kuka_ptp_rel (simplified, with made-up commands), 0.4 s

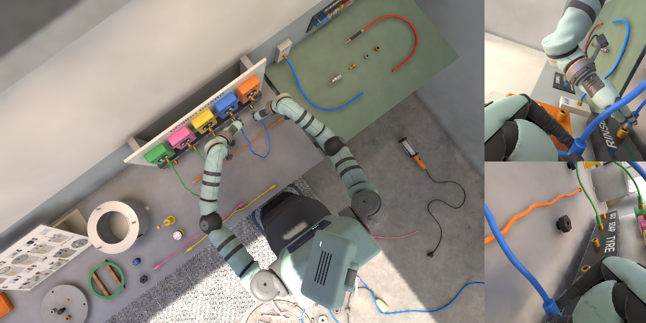R joints 51 29 -18 66 89 -80 -57, 642 -171 61, 42 -2 -91, 7 100 0, 2, tips 12 28 104, 13 48 106, 6 38 52. L joints 75 26 -48 65 103 -50 -43, 641 -57 193, 43 -29 -86, -3 94 -33, 2, tips 11 -28 104, 13 -48 106, 6 -38 53. Torso joints 246. Base. Camera 422 56 1323, 6 -3 -100, -60 -80 -1

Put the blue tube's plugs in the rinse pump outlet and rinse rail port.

R: PTP_REL {A1 0.82, A2 -0.35, A3 0.06, A4 -1.65, A5 0.09, A6 0.20, A7 -0.92}
R: GRIP(0.0)
L: PTP_REL {A1 0.41, A2 -0.82, A3 0.54, A4 -2.09, A5 0.95, A6 -0.51, A7 -1.62}
L: GRIP(0.0)
